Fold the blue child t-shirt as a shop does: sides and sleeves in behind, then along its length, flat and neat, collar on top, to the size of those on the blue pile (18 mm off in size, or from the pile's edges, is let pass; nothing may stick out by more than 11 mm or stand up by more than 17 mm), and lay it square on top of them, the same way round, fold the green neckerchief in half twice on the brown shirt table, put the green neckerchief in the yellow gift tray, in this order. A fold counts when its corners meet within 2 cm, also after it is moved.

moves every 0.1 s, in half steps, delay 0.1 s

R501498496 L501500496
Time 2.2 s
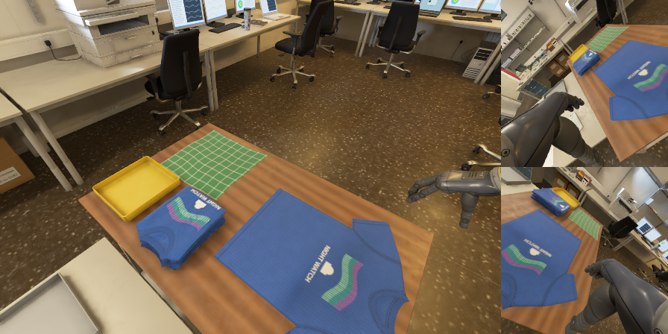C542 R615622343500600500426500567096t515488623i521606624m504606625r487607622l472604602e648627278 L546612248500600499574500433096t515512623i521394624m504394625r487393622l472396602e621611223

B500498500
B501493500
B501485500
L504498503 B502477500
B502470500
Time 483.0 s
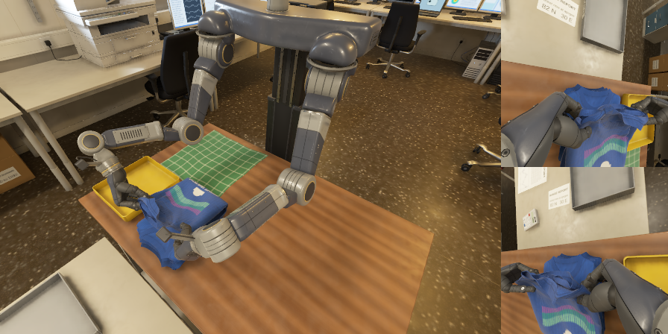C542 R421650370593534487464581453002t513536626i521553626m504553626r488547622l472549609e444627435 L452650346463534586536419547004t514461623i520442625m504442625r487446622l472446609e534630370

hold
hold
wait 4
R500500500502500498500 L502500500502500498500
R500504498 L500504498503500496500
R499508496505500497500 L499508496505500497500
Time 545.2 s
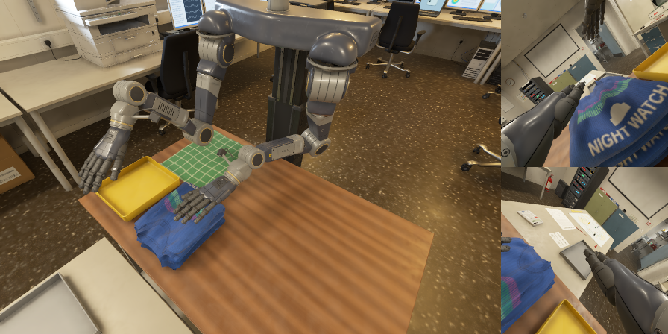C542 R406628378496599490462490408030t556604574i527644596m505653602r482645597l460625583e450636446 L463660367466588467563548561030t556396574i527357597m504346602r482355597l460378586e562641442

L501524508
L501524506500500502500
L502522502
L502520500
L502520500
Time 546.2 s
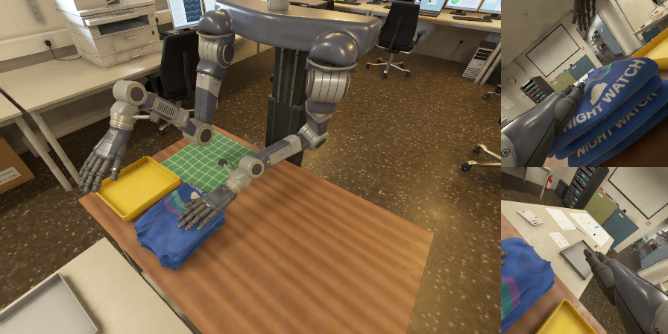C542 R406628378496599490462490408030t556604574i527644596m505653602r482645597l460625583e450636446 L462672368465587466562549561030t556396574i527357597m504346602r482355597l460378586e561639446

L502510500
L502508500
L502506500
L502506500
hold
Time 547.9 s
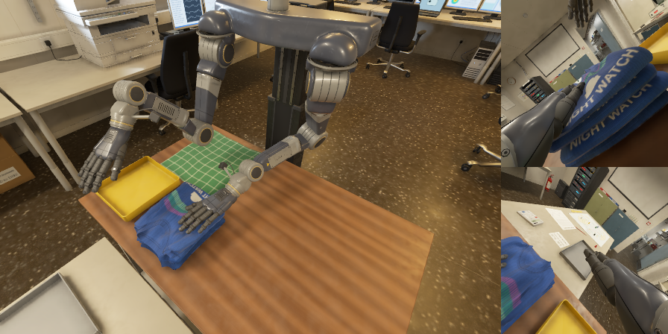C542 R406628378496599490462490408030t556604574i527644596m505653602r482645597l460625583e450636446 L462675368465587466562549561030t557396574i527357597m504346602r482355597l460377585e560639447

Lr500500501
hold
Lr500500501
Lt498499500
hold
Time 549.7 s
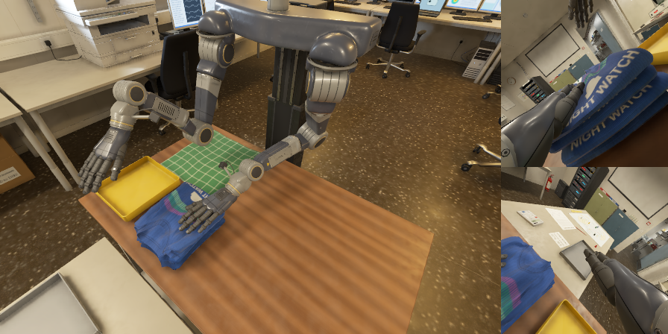C542 R406628378496599490462490408030t556604574i527644596m505653602r482645597l460625583e450636446 L462674368465587466562549561030t555396574i526356596m504346602r483357598l460377585e561639446

L502486500r500497496
L502484502r500499500
L500482502r500499501
L500482500r500501503
L502482500r500502503
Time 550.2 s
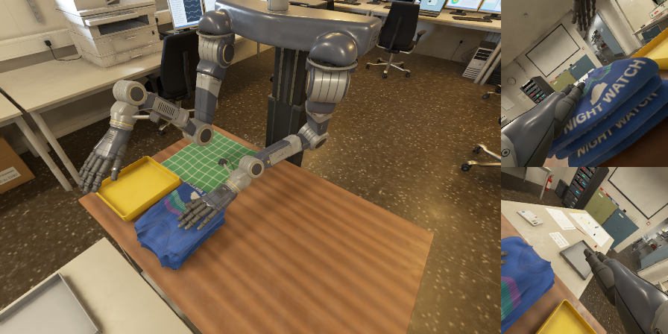C542 R406628378496599490462490408030t556604574i527644596m505653602r482645597l460625583e450636446 L462670368465587466562549561029t555396574i527357596m504346602r482352594l460377585e561639445

L502480500
L502478498500500498500
L503476496502502498500
L503474496502502498500
L503474496
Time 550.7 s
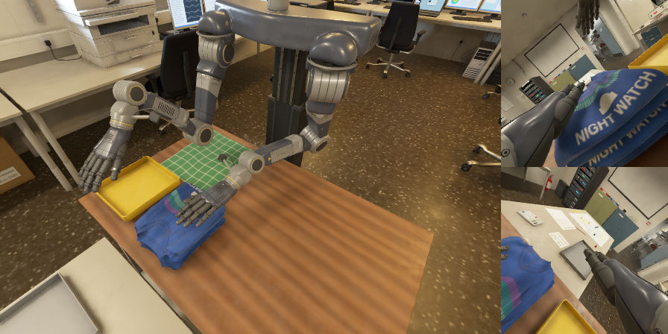C542 R406628378496599490462490408030t556604574i527644596m505653602r482645597l460625583e450636446 L463664368466588468564547561029t555396574i527357596m504346602r482355597l460377585e562640442

L503474496502502498500
L503470494503502496500
L504468488503502494500
L503466480505502495500
L504464472507502495500
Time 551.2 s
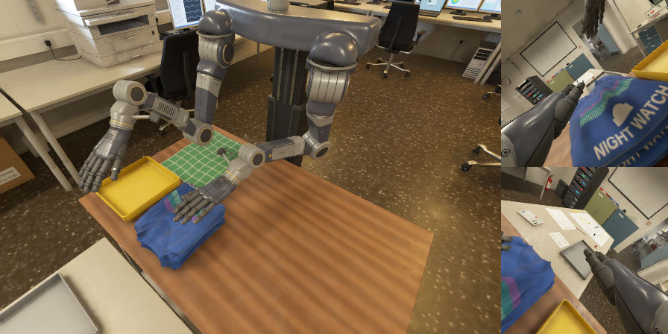C542 R406628378496599490462490408030t556604574i527644596m505653602r482645597l460625583e450636446 L463656365469590471566543562029t555396574i527357596m504346602r482355597l460377585e561643434

L505460466507504493500
L504456460507504491500
L505456454508504489500
L506456450510504489500
L504456448510504489500
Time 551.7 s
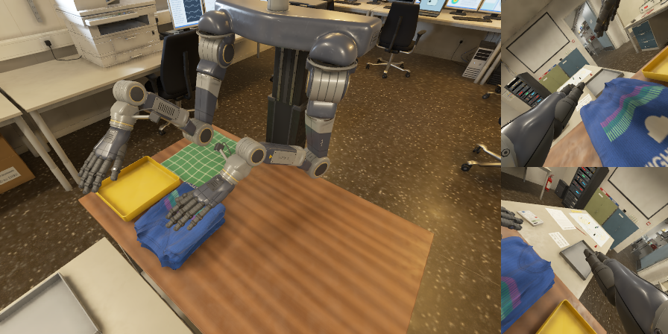C542 R406628378496599490462490408030t556604574i527644596m505653602r482645597l460625583e450636446 L465645353476595479572532562029t555396574i527357596m504346602r482355597l460377585e555646409

L504456448510504489500
L506456448510504489500
L506458450508504489500
L503462454508504489500
L503466458508504489500
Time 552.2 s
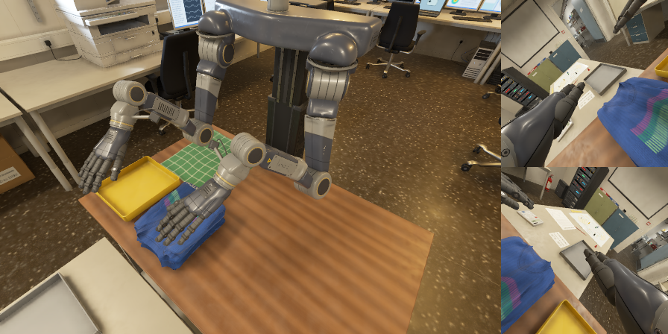C542 R406628378496599490462490408030t556604574i527644596m505653602r482645597l460625583e450636446 L466634339485598489577519561029t555396574i527357596m504346602r482355597l460377585e549639382

L504470462506502491500
L503474468505502495500
L502480476505502497500
L502486486503502496500
L503492492500500498500
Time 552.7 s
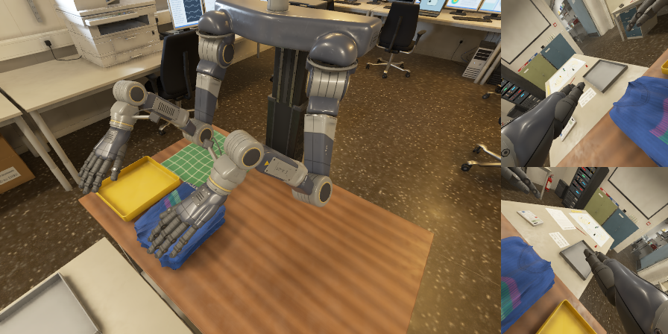C542 R406628378496599490462490408030t556604574i527644596m505653602r482645597l460625583e450636446 L467628332491599494579511560029t555396574i527357596m504346602r482355597l460377585e545632370

hold
hold
hold
R509502506498500502500
R517506511496500501500
R528512517494498501500
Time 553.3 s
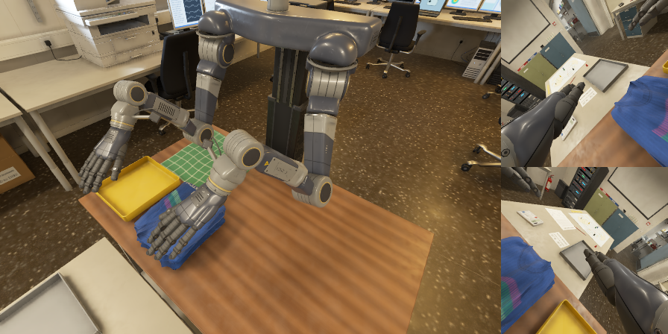C542 R407629379496599490462489408030t556604574i527644596m505653602r482645597l460625583e451638448 L467628331491599494579511561029t555396574i527357596m504346602r482355597l460377585e545632370

R539516522493498503500
R551522526491498505500
R556526529489498504500
R560530532489498504500
R562532532489496504500 L500498502
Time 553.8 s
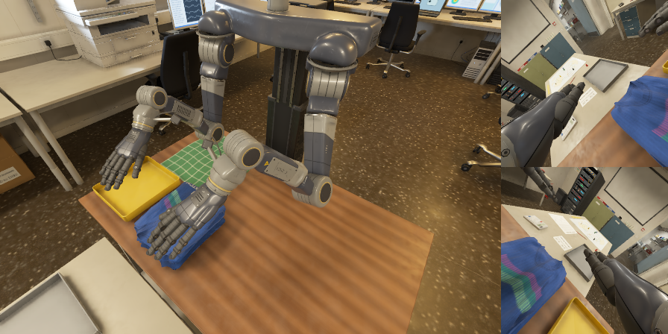C542 R419634385493598481464480409030t556604574i527644596m505653602r482645597l460625583e463645464 L467628331491599494579511561029t555396574i527357596m504346602r482355597l460377585e545632370

R562534532487496504500
R560534532489498504500
R552532529491498503500
R545532523491498503500
R537530520491498503500
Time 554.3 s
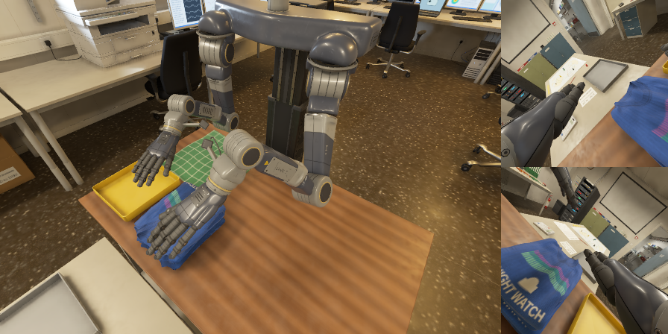C542 R434643392489595471467469411030t556604574i527644596m505653602r482645597l460625583e476645490 L467628331491599494579511561029t555396574i527357596m504346602r482355597l460377585e545632370

R533530519494498501500
R534532517494498501500
R532532517493498503500
R532532517493498503500
R530534517496498501500
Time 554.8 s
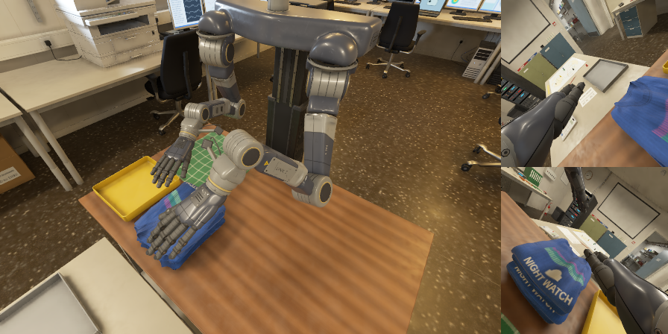C542 R443652397488593465470463412030t556604574i527644596m505653602r482645597l460625583e482639508 L467628331491599494579511561029t555396574i527357596m504346602r482355597l460377585e545632370

R526532514496498501500
R520530511496500501500
R515530508
R509526506498500500500
R506524503
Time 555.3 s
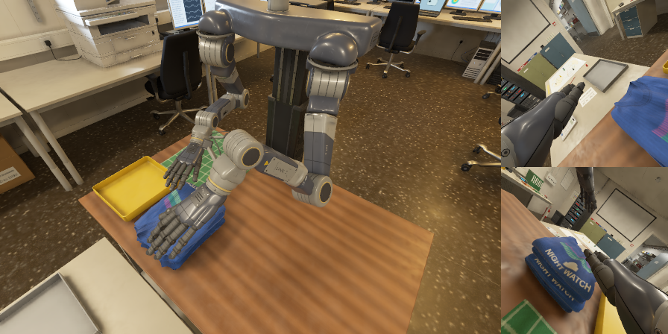C542 R448660400487592462471460413030t556604574i527644596m505653602r482645597l460625583e485635516 L467628331491599494579511561029t555396574i527357596m504346602r482355597l460377585e545632370

R502522502
R500520502
R500518502
R502518502
R502514502
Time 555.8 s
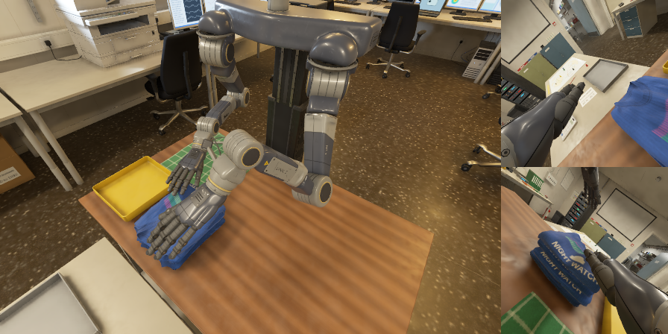C542 R449666400487591461471459413030t556604574i527644596m505653602r482645597l460625583e486634516 L467628331491599494579511561029t555396574i527357596m504346602r482355597l460377585e545632370

R500512502
R498510502
R498510502
R497508504
R499506504
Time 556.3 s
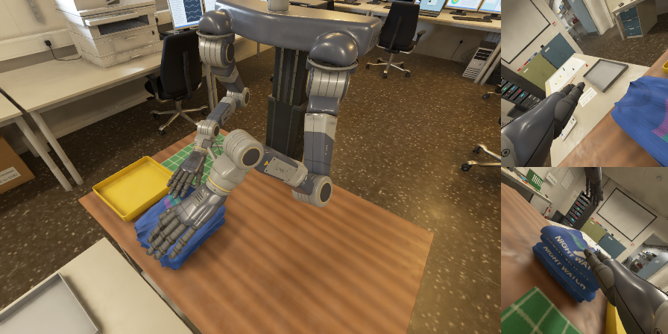C542 R448670400487591461471459413030t556604574i527644596m505653602r482645597l460625583e485634517 L467628331491599494579511561029t555396574i527357596m504346602r482355597l460377585e545632370

R499506504
R500508502
R500508502
R502506502
R502506502
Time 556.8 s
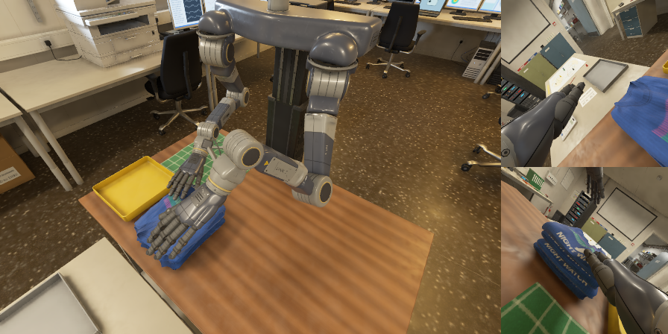C542 R448672400487591461471459413030t556604574i527644596m505653602r482645597l460625583e485634517 L467628331491599494579511561029t555396574i527357596m504346602r482355597l460377585e545632370

R500506502
hold
hold
hold
R502500500
hold
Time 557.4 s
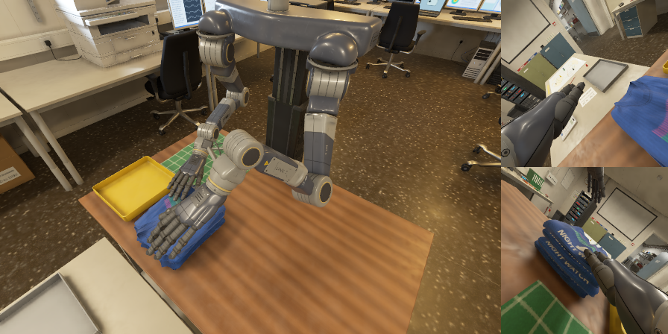C542 R448673400487591461471459413030t556604574i527644596m505653602r482645597l460625583e485634517 L467628331491599494579511561029t555396574i527357596m504346602r482355597l460377585e545632370

hold
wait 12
R500496502
R500494502
R502492502
R502490502
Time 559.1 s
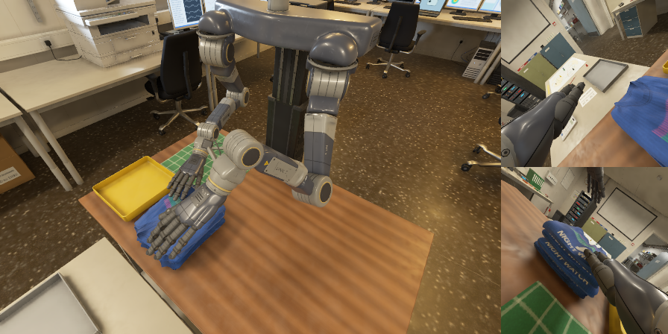C542 R448672400487591461471459413030t556604574i527644596m505653602r482645597l460625583e485634517 L467628331491599494579511561029t555396574i527357596m504346602r482355597l460377585e545632370

R500488500
R500486500
R502484502
R502482502
R502482502
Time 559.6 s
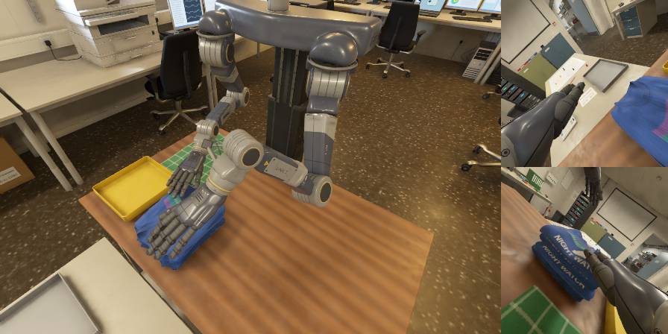C542 R448668400487591461471459413030t556604574i527644596m505653602r482645597l460625583e485634517 L467628331491599494579511561029t555396574i527357596m504346602r482355597l460377585e545632370

R500480500
R500480500502500500500
R498478502
R498476502
R498474502502500498500
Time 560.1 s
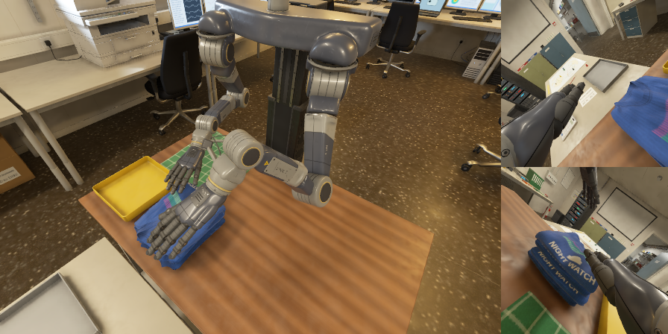C542 R447662400487592462471460413030t556604574i527644596m505653602r482645597l460625583e485635516 L467628331491599494579511561029t555396574i527357596m504346602r482355597l460377585e545632370

R498474502504500499500
R496472499
R490472498504500499500
R485470496504500499500
R476466488506500499500
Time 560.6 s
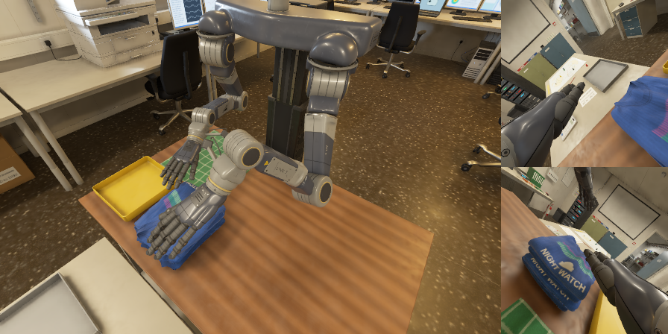C542 R445655400488593466470464412030t556604574i527644596m505653602r482645597l460625583e483638511 L467628331491599494579511561029t555396574i527357596m504346602r482355597l460377585e545632370

R466464483507502497500
R459462479509502497500
R453460476509502497500
R448458471509502495500
R442458469511504496500
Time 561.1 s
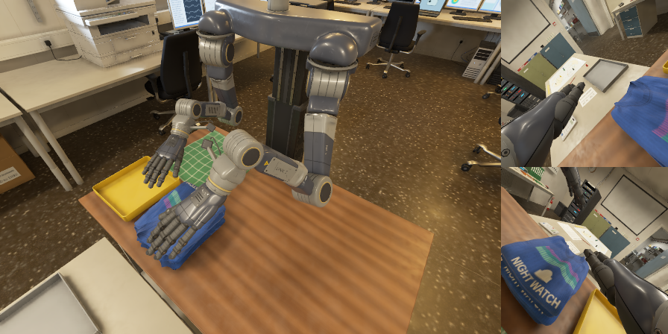C542 R433645393491596473468472410030t556604574i527644596m505653602r482645597l460625583e475646488 L467628331491599494579511561029t555396574i527357596m504346602r482355597l460377585e545632370

R440460468511504496500
R440460468511504498500
R442460471511504498500
R444462471509502497500
R446466471509502497500
